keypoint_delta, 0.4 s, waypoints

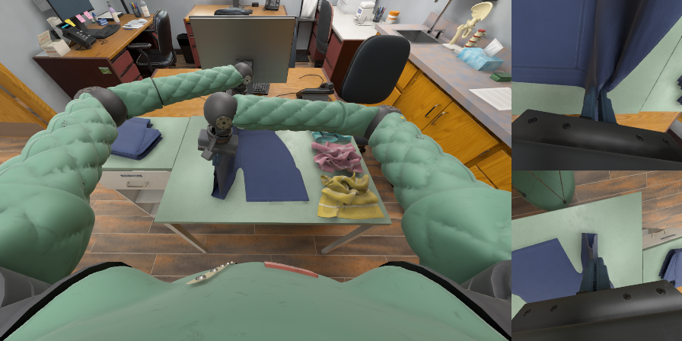R -135 463 360, -25 97 0, -97 -25 0, 2. L -108 559 741, -25 97 0, -97 -25 1, 7. Base. Head 0 54. Camera 1508, 0 82 57, 100 0 0

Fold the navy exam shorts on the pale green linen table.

R558469499484497501494498501 L539488500485494499493499499 B500500500
